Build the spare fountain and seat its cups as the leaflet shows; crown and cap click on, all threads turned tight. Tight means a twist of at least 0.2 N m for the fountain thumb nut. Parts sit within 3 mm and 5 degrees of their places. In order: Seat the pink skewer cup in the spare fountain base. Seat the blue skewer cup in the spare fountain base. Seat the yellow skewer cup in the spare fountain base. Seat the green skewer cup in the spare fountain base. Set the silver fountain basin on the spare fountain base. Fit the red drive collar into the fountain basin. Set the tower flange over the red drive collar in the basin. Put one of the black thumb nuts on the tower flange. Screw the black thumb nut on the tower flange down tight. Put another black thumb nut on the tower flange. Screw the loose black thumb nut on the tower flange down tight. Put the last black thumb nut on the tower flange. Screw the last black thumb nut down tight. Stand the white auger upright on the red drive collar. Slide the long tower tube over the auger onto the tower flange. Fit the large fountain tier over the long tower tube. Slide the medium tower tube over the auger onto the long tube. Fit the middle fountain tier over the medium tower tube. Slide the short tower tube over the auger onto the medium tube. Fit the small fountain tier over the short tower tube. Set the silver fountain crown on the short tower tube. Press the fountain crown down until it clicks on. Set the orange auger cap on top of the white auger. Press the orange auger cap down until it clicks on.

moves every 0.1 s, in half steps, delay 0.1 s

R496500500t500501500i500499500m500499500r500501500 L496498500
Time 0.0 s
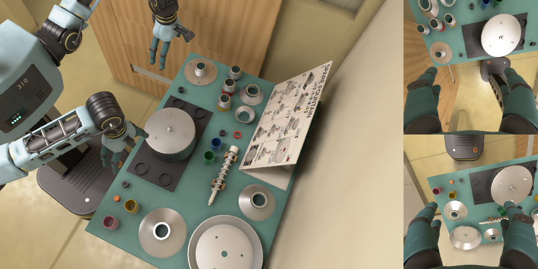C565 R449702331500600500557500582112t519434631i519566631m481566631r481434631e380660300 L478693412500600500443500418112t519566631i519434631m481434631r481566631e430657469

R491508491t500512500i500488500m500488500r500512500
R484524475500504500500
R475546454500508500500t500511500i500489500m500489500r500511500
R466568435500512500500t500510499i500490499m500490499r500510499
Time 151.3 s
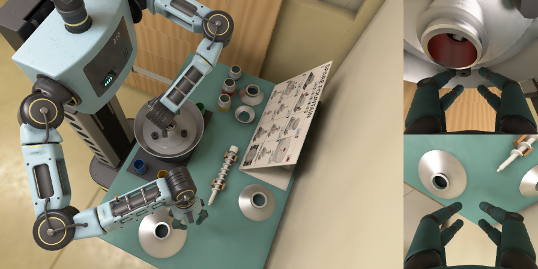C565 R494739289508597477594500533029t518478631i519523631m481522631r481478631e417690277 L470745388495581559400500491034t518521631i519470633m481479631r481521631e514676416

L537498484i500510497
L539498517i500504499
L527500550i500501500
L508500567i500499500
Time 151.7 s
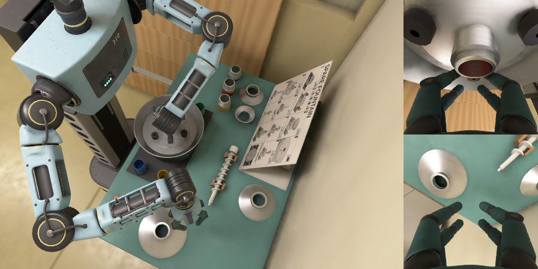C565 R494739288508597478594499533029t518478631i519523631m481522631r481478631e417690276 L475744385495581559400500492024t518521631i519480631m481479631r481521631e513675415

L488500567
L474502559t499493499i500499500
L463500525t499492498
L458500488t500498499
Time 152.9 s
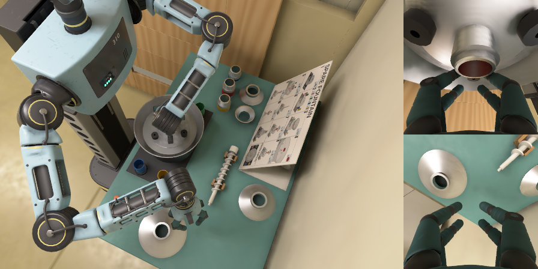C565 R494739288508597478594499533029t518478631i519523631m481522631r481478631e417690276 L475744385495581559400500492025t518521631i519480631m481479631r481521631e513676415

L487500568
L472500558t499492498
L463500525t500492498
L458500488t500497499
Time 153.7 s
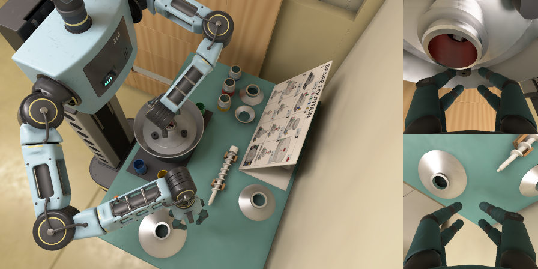C565 R494739289508597477594500533029t518478631i519523631m481522631r481478631e417690277 L470745388495581559400500491034t518520631i519471632m481479631r481521631e514676417

L537498484i500510498
L539498517i500503499
L527500550i500501500
L510500568
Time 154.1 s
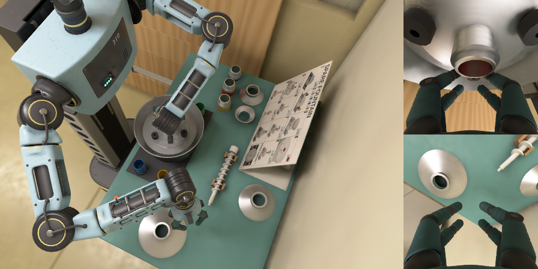C565 R494739288508597478594499533029t518478631i519523631m481522631r481478631e417690276 L475744385495581559400500492025t518521631i519480630m481479631r481521631e513676415

L488500567
L472502558t499493499i500499500
L463500525t499492499e496500491
L460500489t500497500
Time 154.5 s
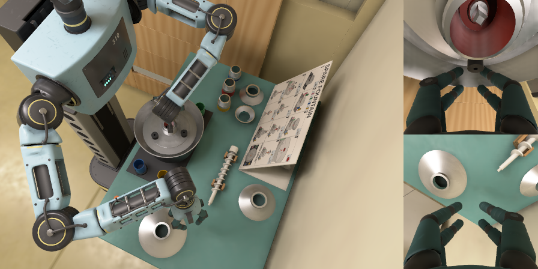C565 R494739289508597477594499533029t518478631i519523631m481522631r481478631e417690277 L473745395495581558400500492026t519522631i519479631m481479631r481521631e516675422

L470498456t500499500
L487500438t500501500
L512500438
L527500451i500509499
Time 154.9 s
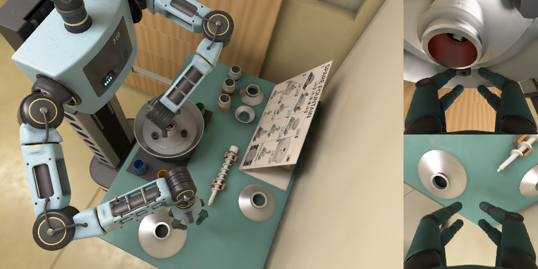C565 R494739289508597477594500533029t518478631i519523631m481522631r481478631e417689277 L470745388495581559400500491034t518520631i519470632m481479631r481521631e514676416

L537498484i500510498
L537498516i500504500
L525500549i500501500
L509500565
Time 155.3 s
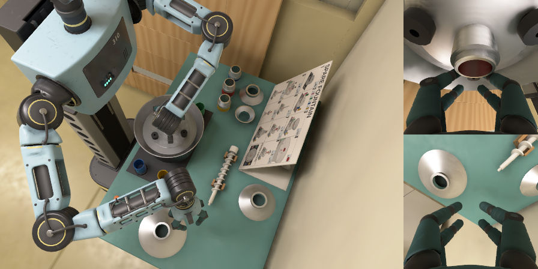C565 R494739288508597478594499533029t518478631i519523631m481522631r481478631e417689277 L475744385495581559400500492025t518521631i519480631m481479631r481521631e513675415

L488500553i500499500
L478500536
L480500516t500492499
Lt500496499
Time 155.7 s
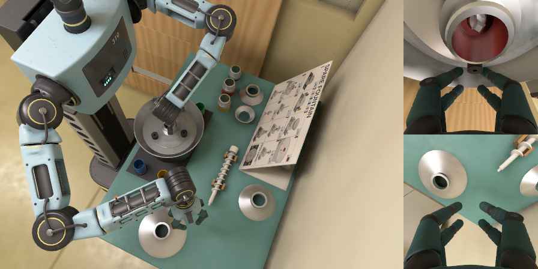C565 R494739289508597477594499533029t518478631i519523631m481522631r481478631e417689277 L473745393495581558400500492027t518522631i519479631m481479631r481521631e516675421

Lt500499500
Lt500501500
hold
hold
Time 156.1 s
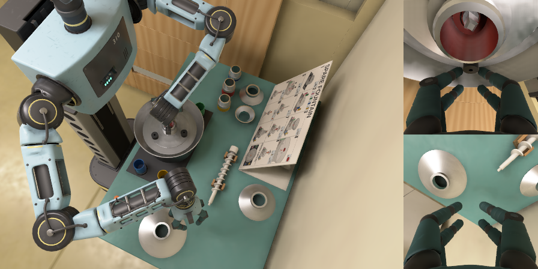C565 R494739288508597477594499533029t518478631i519523631m481522631r481478631e417689277 L472744392495581559400500492025t518520631i519479631m481479631r481521631e516675420

hold
L486500501
L472500496
L474500474
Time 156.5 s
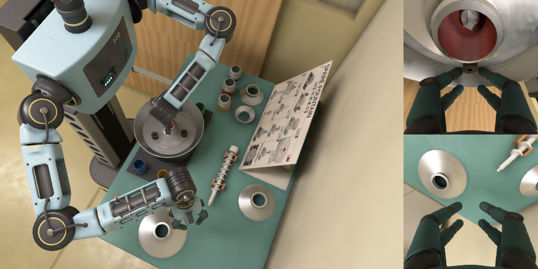C565 R494739288508597477594499533029t518478631i519523631m481522631r481478631e417689277 L471745392495581559400500492025t518521631i519479631m481479631r481521631e515675420

L488500452
L511500444
L527500451i500510498
L536498481i500511498
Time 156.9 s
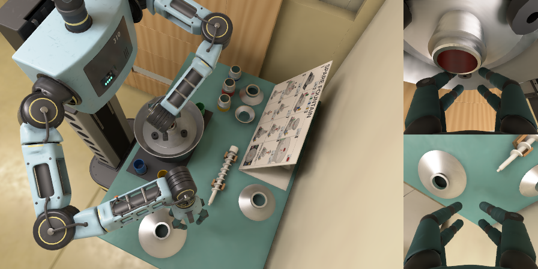C565 R494739289508597477594500533029t518478631i519523631m481522631r481478631e417689277 L470745386495581559400500491030t518521631i519474632m481479631r481521631e513676415

L537498516i500504499
L527500550i500501500
L510500568i500498500
L488500567
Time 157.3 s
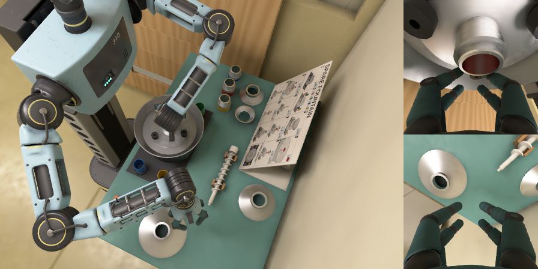C565 R494739288508597477594499533029t518478631i519523631m481522631r481478631e417689277 L475744387494581558400499491028t519525631i519480631m481479631r481521631e514675417

L474500559
L463500525t500492499
L458500488t500498500
L468500455
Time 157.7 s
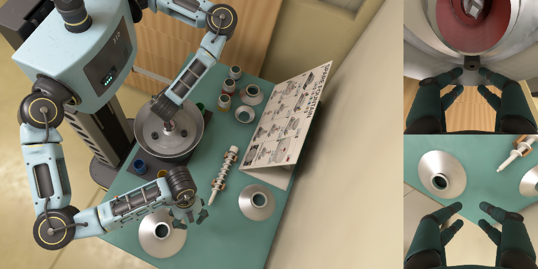C565 R494739289508597477594500533029t518478631i519523631m481522631r481478631e417689277 L472745395495581558400500492025t519520631i519479631m481479631r481521631e516675422

L487500438t500501500
L512500438
L528500449i500510499
L538498482i500511498
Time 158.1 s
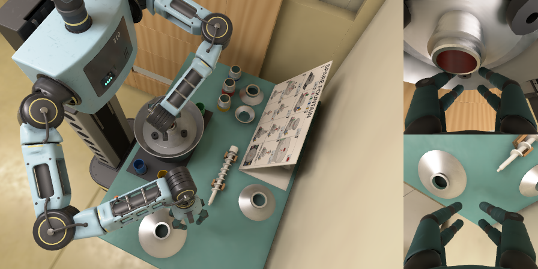C565 R494739289508597477594500533029t518478631i519523631m481522631r481478631e417689277 L470745386495581559400500491031t519521631i519474632m481479631r481521631e513677415

L539498517i500504499
L527498550i500501500
L510500568
L486500566
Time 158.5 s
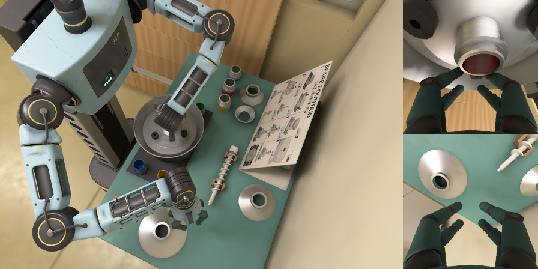C565 R494739288508597477594499533029t518478631i519523631m481522631r481478631e417689277 L475744387494581558400499491029t519525631i519480631m481479631r481521631e514675417

L472502558t499493499
L463500525t499492499
L460500489t500497500
L470498456t500500501
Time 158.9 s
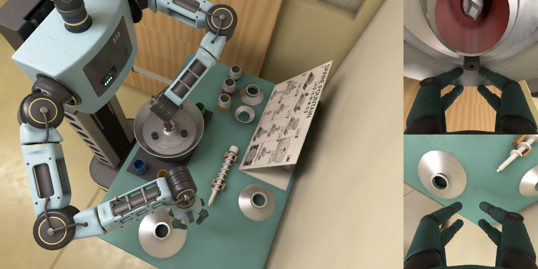C565 R494739289508597477594500533029t518478631i519523631m481522631r481478631e417689277 L472745395495581558400500492025t518520631i519479631m481479631r481521631e516675422

L487500438t500501500
L511498440t500501500
L528500449i500510498
L538498482i500511498
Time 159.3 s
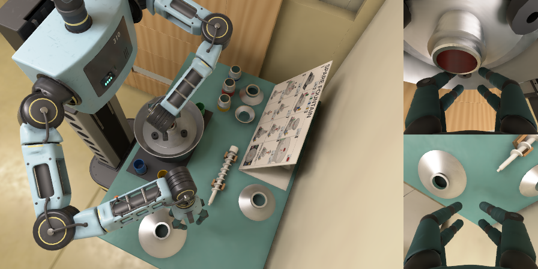C565 R494739289508597477594500533029t518478631i519523631m481522631r481478631e417689277 L470745386495581559400500491030t519521631i519474632m481479631r481521631e513677415

L539500517i500504499
L527500550i500501500
L508500567i500499500
L486498566
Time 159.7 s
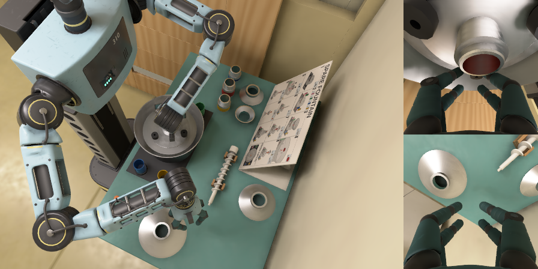C565 R494739288508597478594499533029t518478631i519523631m481522631r481478631e417689277 L475744387494581558400499491028t519525632i519480631m481479631r481521631e514676417

L472500558t499493499e508496518
L463500525t499492498i500499500
L460500489t500498499
L470500456
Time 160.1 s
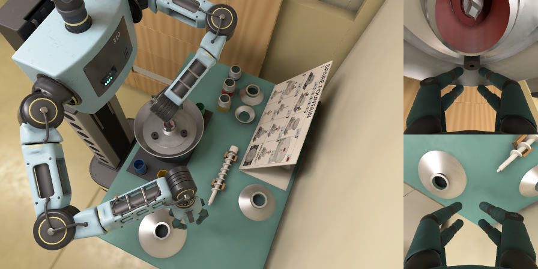C565 R494739289508597477594500533029t518478631i519523631m481522631r481478631e417690277 L472745395495581558400500492025t518520631i519479631m481479631r481521631e516675422

L487500438
L511500440
L527500451i500510498
L538498482i500511498
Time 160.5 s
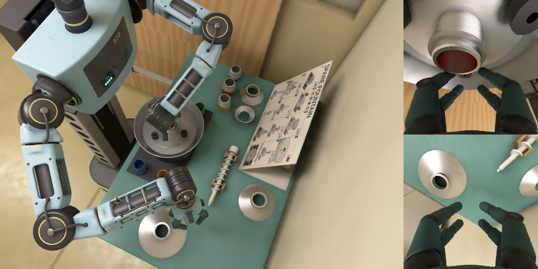C565 R494739289508597477594500533029t518478631i519523631m481522631r481478631e417690277 L470745386495581559400500491030t519521631i519474632m481479631r481521631e513676415

L537498516i500504499
L525498549i500501500
L508500567i500499500
L488500567
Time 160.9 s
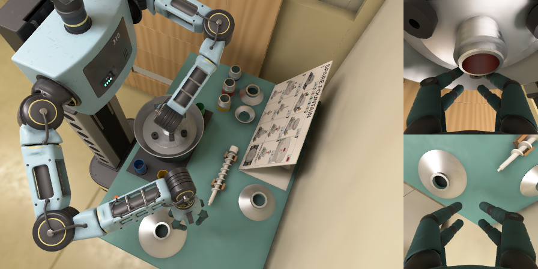C565 R494739288508597477594499533029t518478631i519523631m481522631r481478631e417690277 L475744387494581558400499491028t519524631i519480631m481479631r481521631e514675417

L474502559
L465500526t499493499
L460500489t500498500
L471498454
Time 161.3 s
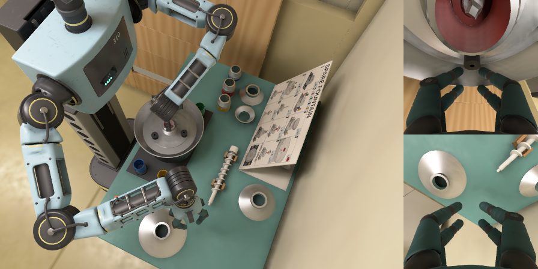C565 R494739289508597477594500533029t518478631i519523631m481522631r481478631e417690277 L472745395495581558400500492025t519520631i519479631m481479631r481521631e516675422

L488500436
L510500437t500501500
L526500450i500509498
L535498483i500510498
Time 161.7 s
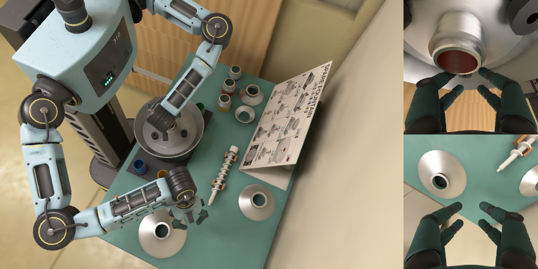C565 R494739289508597477594500533029t518478631i519523631m481522631r481478631e417690277 L470745385495581559400500491030t519521631i519475632m481479631r481521631e513677415

L539498517i500503499
L527500550i500501500
L510500568i500499500
L488500567
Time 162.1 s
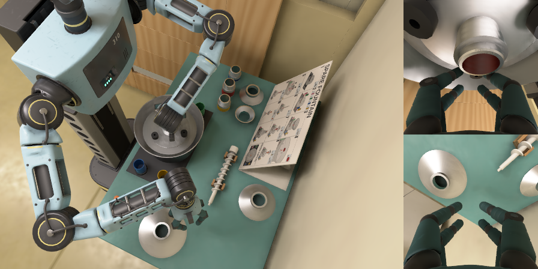C565 R494739288508597477594499533029t518478631i519523631m481522631r481478631e417690276 L475744387494581558400499491029t519525631i519480631m481479631r481521631e514676417

L472500558t499493499
L463500525t499492499
L460500489t500497500
L471500454t500500501
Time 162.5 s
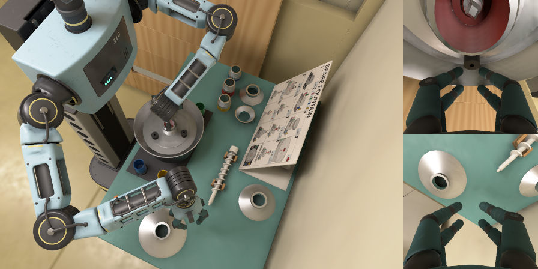C565 R494739289508597477594500533029t518478631i519523631m481522631r481478631e417690277 L471745395495581558400500492025t518520631i519479631m481479631r481521631e516675422

L488500436t500501500
L512500438t500501500i500502500
L526500450i500509499
L535498483i500510498
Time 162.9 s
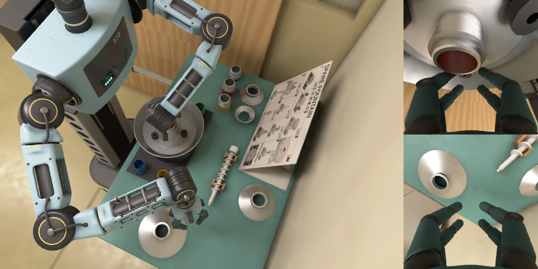C565 R494739289508597477594500533029t518478631i519523631m481522631r481478631e417690277 L470745385495581559400500491030t518521631i519474632m481479631r481521631e513677415

L539498517i500504499
L527498550i500501500
L509500565
L488500553
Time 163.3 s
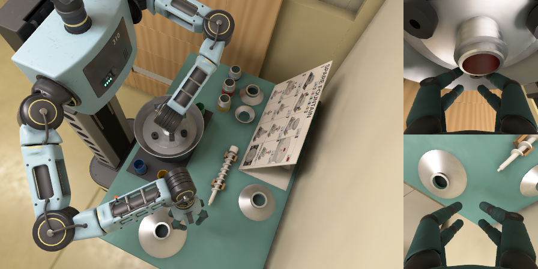C565 R494739288508597477594499533029t518478631i519523631m481522631r481478631e417690276 L475744387494581558400499491029t519525632i519480631m481479631r481521631e514676417

L478502536t499493499
L480500516t499492499
L485500503t500496499
Lt500499500
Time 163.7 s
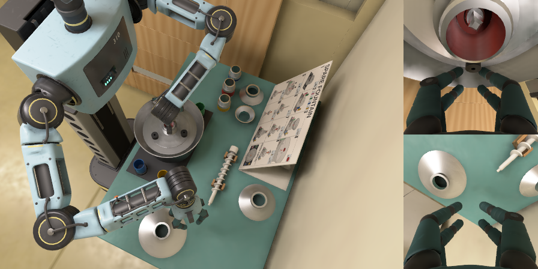C565 R494739289508597477594500533029t518478631i519523631m481522631r481478631e417690277 L473745393495581558400500492025t518520631i519479631m481479631r481521631e516676421

Lt500501500
hold
hold
hold
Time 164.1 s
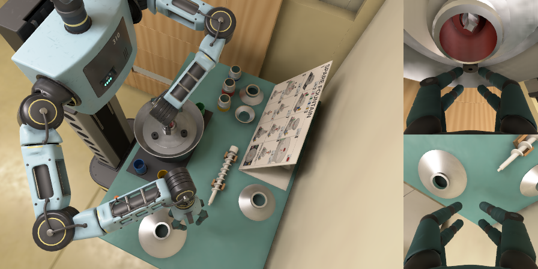C565 R494739288508597477594499533029t518478631i519523631m481522631r481478631e417690277 L472745392495581558400500492025t518520631i519479631m481479631r481521631e515676420

L485500503
L472500496
L475498475
L490498453
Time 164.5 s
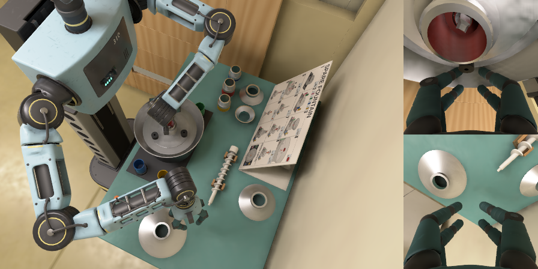C565 R494739288508597477594499533029t518478631i519523631m481522631r481478631e417690277 L470745392495581559400500492027t518521631i519477632m481479631r481521631e515677419

L511498444
L526500450i500509498
L536500481i500511497
L540500515i500504499
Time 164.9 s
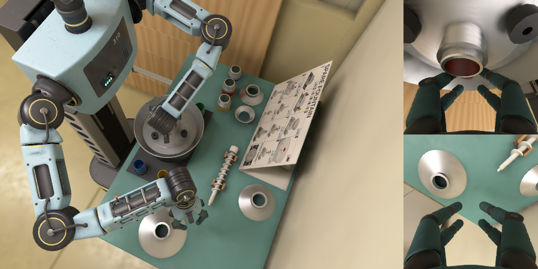C565 R494739288508597477594499533029t518478631i519523631m481522631r481478631e417690277 L472745384495581559400500491027t518521631i519478631m481479631r481521631e512677414

L527500550i500501500
L510498568i500499500
L488498567
L472500558i500499500e509498521
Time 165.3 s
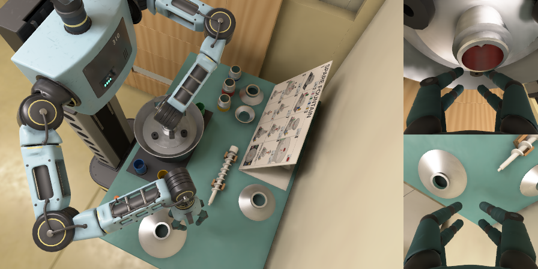C565 R493739288509597478594499533029t518478631i519523631m481522631r481478631e417690276 L475744390495581558400499492032t519528632i519480631m481479631r481521631e515676419

L463500525t500492499e496500491
L460500489t500497499
L470500456t501500500
L487500438t500501500
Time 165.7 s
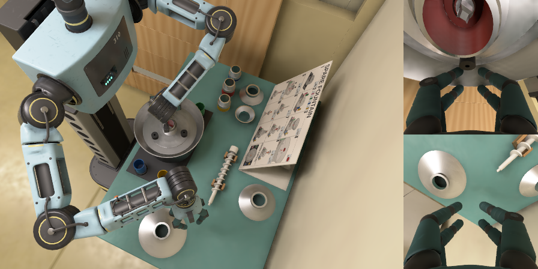C565 R494739289508597477594500533029t518478631i519523631m481522631r481478631e417690277 L470744393495581558400500492024t518520631i519479631m481479631r481521631e516676420

L510500437
L527500448i500509498
L536498481i500510498
L539498517i500504499
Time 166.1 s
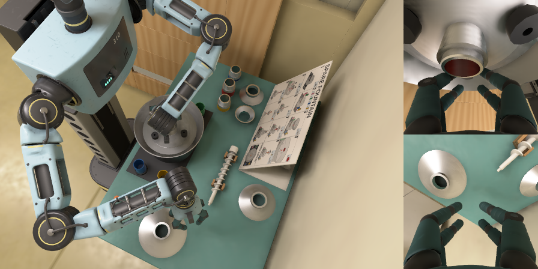C565 R494739288508597477594499533029t518478631i519523631m481522631r481478631e417690277 L472745384495581559400500491027t519521631i519477631m481479631r481521631e512677414

L527498550i500501500
L509500565
L488500553
L477502537501498498500t499496499i500498500m500498500r500502500
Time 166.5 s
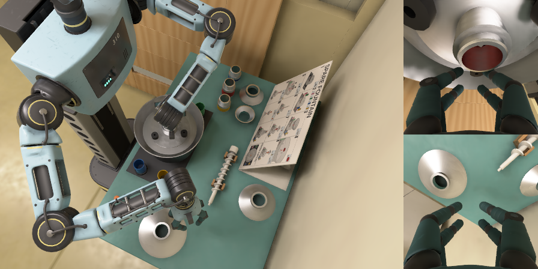C565 R493739288509597478594499533029t518478631i519523631m481522631r481478631e417690277 L475744389494581558400499491031t520527632i519480631m481479631r481521631e515675419

L479502518495488497500t499494499
L483502502490476494500
L489502496483466493500t500499500
L491502495480460491500t500501500
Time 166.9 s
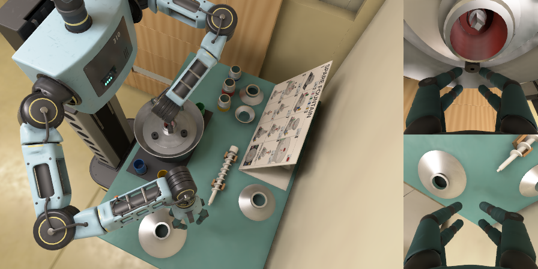C565 R494739289508597477594500533029t518478631i519523631m481522631r481478631e417690277 L472745392492583555401501484027t518521631i519478631m481477631r481522631e516675422

L495502497476458489500
L495502497476458489500
L494502499476458489500
L495502497475456491500
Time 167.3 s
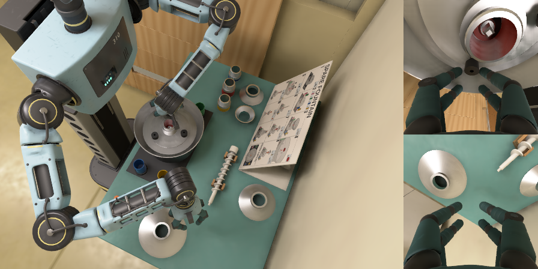C565 R494739289508597477594499533029t518478631i519523631m481522631r481478631e417690277 L471745391486590541408503461028t518522631i519478631m481477631r481523631e519675429

L495502497475456491500
L495502497477458492500
L494500499482464492500
L494500499485472494500
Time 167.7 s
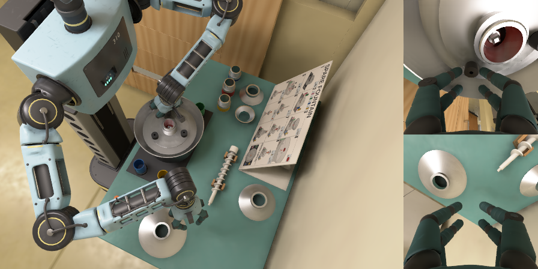C565 R494739288508597477594499533029t518478631i519523631m481522631r481478631e417690277 L470746390483595525420501440028t518522631i519478631m481477631r481523631e520674437

hold
L497500501495492497500
hold
hold
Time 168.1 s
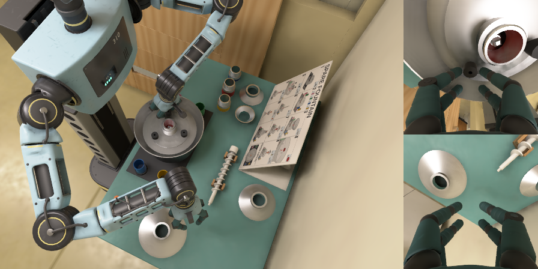C565 R494739288508597477594499533029t518478631i519523631m481522631r481478631e417690277 L470746389483597518427500432028t518522631i519478631m481477631r481523631e521674440

hold
Lt500495500i500504500m500505500r500495500
hold
Li500504500m500505500
Lt500501500i500499500m500505500r500495500
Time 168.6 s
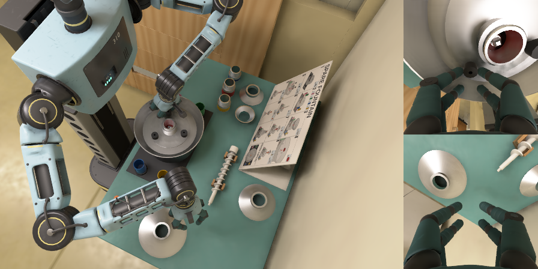C565 R494739289508597477594499533029t518478631i519523631m481522631r481478631e417690277 L470746389483597518427500432023t518519631i519480631m481481631r481519631e521674440

Lt500499500i500501500m500501500r500499500
Lt500484494i500524490m500522490r500478490
Lt500469483i500543472m500540472r500460472
Lt500462474i500551456m500547457r500454457
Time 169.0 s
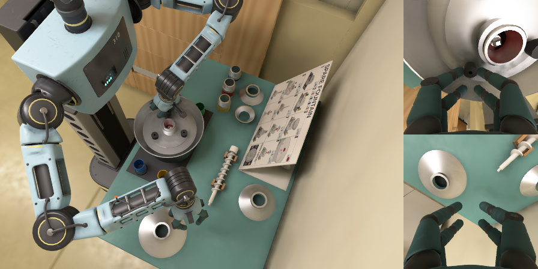C565 R494739288508597477594499533029t518478631i519523631m481522631r481478631e417690277 L470746389483597518427500432019t518517631i519482631m481492628r481508628e521674440

L499500502500502500500t500465476i500549458m500536467r500465467
L503500504500514500500t500466478i500549460m500535469r500466470
L503498506500528500500t500467479
L503498506500540500500
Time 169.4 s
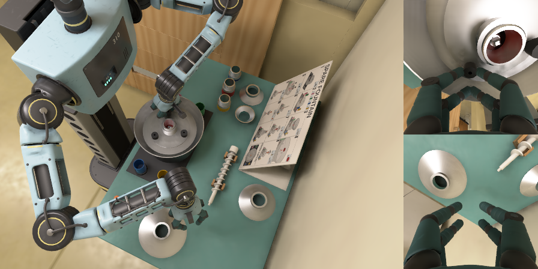C565 R494739288508597477594499533029t518478631i519523631m481522631r481478631e417690277 L470746389484597519424500435017t519516629i519482631m481495626r481505626e521674440

L503498506500544500500
L505500507500546500500
L506500506498546499500
L507498504498546499500i500548461m500534471r500466471
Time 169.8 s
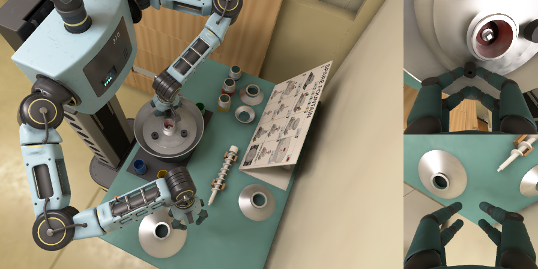C565 R494739289508597477594499533029t518478631i519523631m481522631r481478631e417690277 L470746390489597522411500455017t519515629i519482630m481495626r481505626e520673437

L507498504500546500500
L507498504500546500500t499467480
L507498504499548502500
L507500504499548502500i500547462
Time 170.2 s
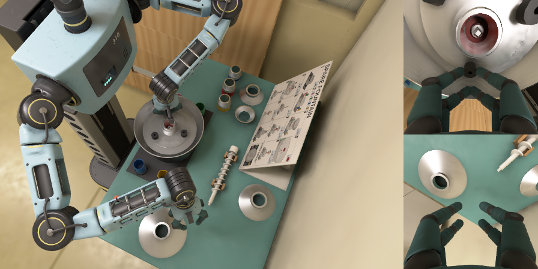C565 R494739288508597477594499533029t518478631i519523631m481522631r481478631e417690277 L471746390495597524402500479017t520515629i519482630m481495626r481504626e520672435

L506500501500548500500t499468481m500533471r500467472e500484484
L506498501500546500500
L506498501500544500500t499469481i501547463m500533472
L505498503500532500500i501546464r500468473
